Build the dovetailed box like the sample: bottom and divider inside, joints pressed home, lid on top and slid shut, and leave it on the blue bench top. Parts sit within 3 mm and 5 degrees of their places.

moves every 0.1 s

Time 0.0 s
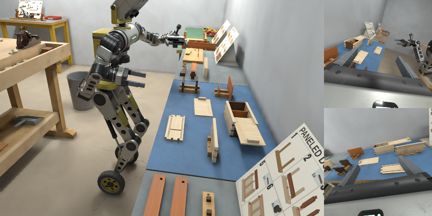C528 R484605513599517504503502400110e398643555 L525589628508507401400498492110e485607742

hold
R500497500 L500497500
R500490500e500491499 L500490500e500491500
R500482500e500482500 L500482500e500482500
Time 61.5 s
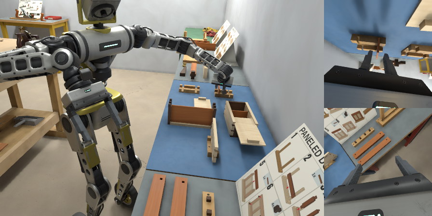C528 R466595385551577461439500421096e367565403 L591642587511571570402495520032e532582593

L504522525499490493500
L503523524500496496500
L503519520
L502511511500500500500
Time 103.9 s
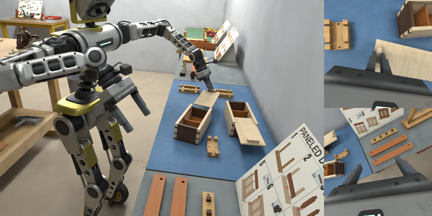C528 R488595400559577475461500408096e387565393 L574637564548585479461500408013e499563622

L496500490
L496500491
L497500493
L498500494
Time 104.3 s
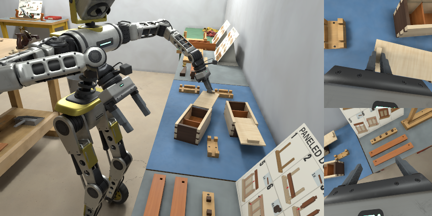C528 R488595400559577475461500408096e387565393 L573637560548585479461500408013e500563620

L498500495
L497499494
L498499496
hold
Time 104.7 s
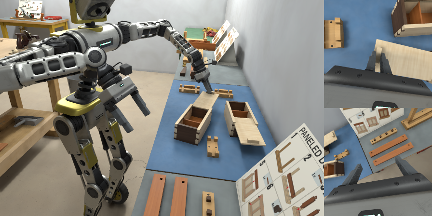C528 R488595400559577475461500408096e387565393 L572637558548585479461500408013e501563620

hold
L496500490
L492500479
L489499472500501499500e511496487
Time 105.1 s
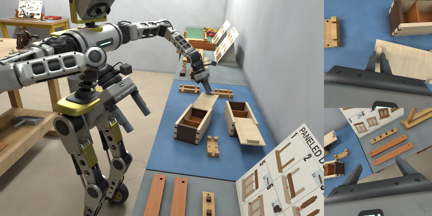C528 R488595400559577475461500408096e387565393 L571637555548585479461500408013e503563618

L488500471e512497486
L489500474
L491500479
L495500488
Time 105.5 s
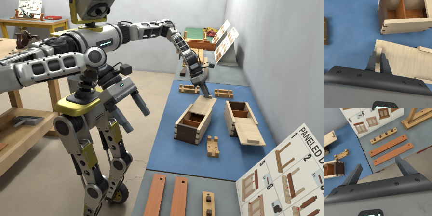C528 R488595400559577475461500408096e387565393 L566637543549585479460500408013e507562613

hold
hold
hold
L495500489500500500511
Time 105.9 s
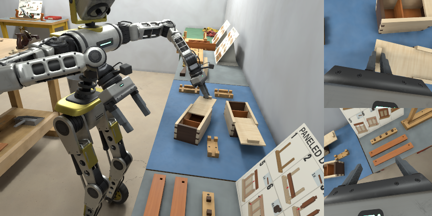C528 R488595400559577475461500408096e387565393 L565637542549585479460500408013e507562612

L490500477
L486500468
L484499463
L483500462
